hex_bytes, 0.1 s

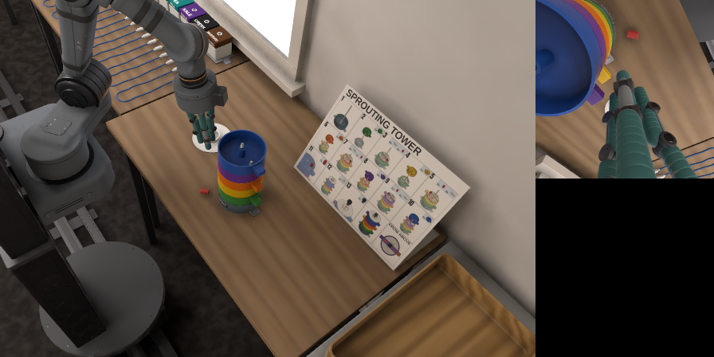R -91 902 789, 11 99 -2, -71 6 -70, 20. Base. Camera 1092, 6 80 60, 100 -8 0

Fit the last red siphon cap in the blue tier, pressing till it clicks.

7EA8458DA80D82960BD7F800800800
